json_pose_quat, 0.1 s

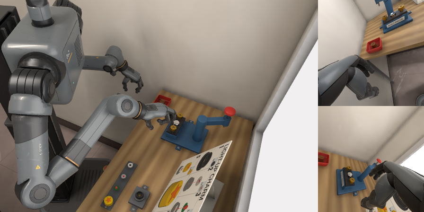R 452 -114 188, 29 7 -95, 89 35 30, 67, tips 16 5 123, 27 89 125, 6 89 125, -13 40 66. L 315 236 43, -11 -1 -99, -99 -5 11, 40, tips 17 -18 123, 26 -75 124, 6 -75 125, -13 -40 67. Base. Camera 385 -759 932, 6 70 -71, 100 -2 6
{"right": {"position": [0.452, -0.114, 0.188], "rotation": [0.099, 0.558, 0.816, 0.113], "gripper": 0.067, "thumb": [0.016, 0.005, 0.123], "index": [0.027, 0.089, 0.125], "middle": [0.006, 0.089, 0.125], "ring": [-0.013, 0.040, 0.066]}, "left": {"position": [0.315, 0.236, 0.043], "rotation": [0.040, 0.724, -0.688, -0.035], "gripper": 0.040, "thumb": [0.017, -0.018, 0.123], "index": [0.026, -0.075, 0.124], "middle": [0.006, -0.075, 0.125], "ring": [-0.013, -0.040, 0.067]}, "base": [0.000, 0.000, 0.000]}

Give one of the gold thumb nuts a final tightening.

{"right": {"position": [0.449, -0.122, 0.190], "rotation": [0.101, 0.556, 0.817, 0.114], "thumb": [0.016, 0.005, 0.124], "index": [0.027, 0.088, 0.125], "middle": [0.006, 0.088, 0.124]}, "left": {"position": [0.314, 0.236, 0.044], "rotation": [0.040, 0.724, -0.688, -0.034], "gripper": 0.041, "ring": [-0.013, -0.040, 0.066]}}
